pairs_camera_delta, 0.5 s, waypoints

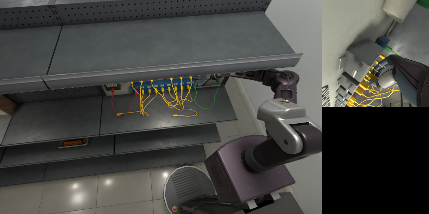R 190 -187 975, -99 -9 12, 8 40 91, 9, tips 12 29 104, 17 51 105, 3 51 105, -11 46 102, -23 48 92. Base. Camera 2001, -1 -50 -87

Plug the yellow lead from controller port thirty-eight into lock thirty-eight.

position x=-1 y=-8 z=+3 rotation rx=+0.3 ry=+0.1 rz=+0.2 grip=-9 thumb thumb_x=+6 thumb_y=+35 thumb_z=-20 index index_x=+0 index_y=-18 index_z=-8 middle middle_x=+1 middle_y=-10 middle_z=-5 ring ring_x=+1 ring_y=-3 ring_z=-1 little little_x=+0 little_y=-1 little_z=+0 | base forward=+0 left=+0 turn_left=+0.0
